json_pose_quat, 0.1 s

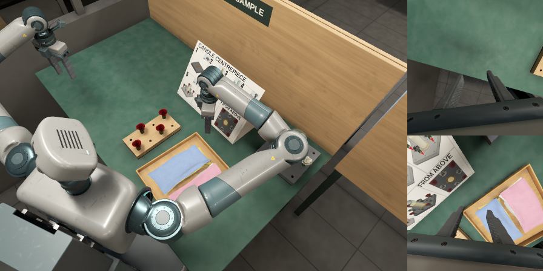R 525 -189 173, 0 0 -100, -96 -27 0, 60. L 487 472 238, 0 0 -100, 0 -100 0, 61. Base. Camera -76 -408 1078, 50 20 -84, 39 -92 1
{"right": {"position": [0.525, -0.189, 0.173], "rotation": [0.002, 0.796, -0.605, 0.000], "gripper": 0.060}, "left": {"position": [0.487, 0.472, 0.238], "rotation": [0.001, -1.000, -0.001, 0.000], "gripper": 0.061}, "base": [0.000, 0.000, 0.000]}

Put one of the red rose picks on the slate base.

{"right": {"position": [0.534, -0.137, 0.169], "rotation": [0.000, 0.807, -0.591, -0.001]}}
